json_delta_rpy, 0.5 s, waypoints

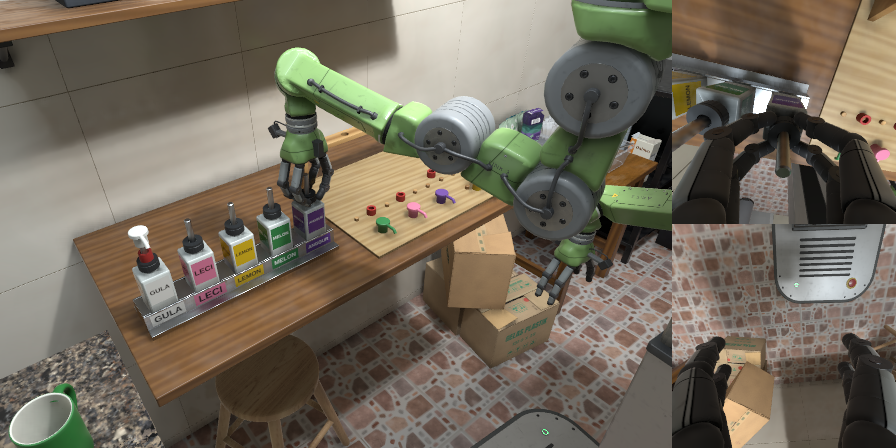R 251 -187 712, 0 0 -100, 0 100 0, 126, tips 18 -74 147, 18 74 147, -18 74 147, -18 -74 147. L 529 383 1045, 0 0 -100, 27 -96 0, 19, tips 18 18 145, 18 -16 145, -18 -17 145, -18 16 145. Base. Camera -244 773 1584, 70 -41 -58, -53 -85 -3

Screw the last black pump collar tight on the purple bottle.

{"right": {"position": {"x": 0.0, "y": 0.0, "z": 0.4}}, "left": {"position": {"x": 0.2, "y": 0.2, "z": -0.2}, "rotation": {"roll": 0.0, "pitch": -0.3, "yaw": 54.4}, "grip": 0.25, "thumb": {"thumb_x": 0.3, "thumb_y": 4.8, "thumb_z": 1.2}, "index": {"index_x": 0.0, "index_y": -7.3, "index_z": 2.0}, "middle": {"middle_x": 0.0, "middle_y": -5.9, "middle_z": 1.3}, "ring": {"ring_x": 0.0, "ring_y": 7.6, "ring_z": 2.0}}, "base": {"forward": 0.1, "left": 0.0, "turn_left": 0.0}}
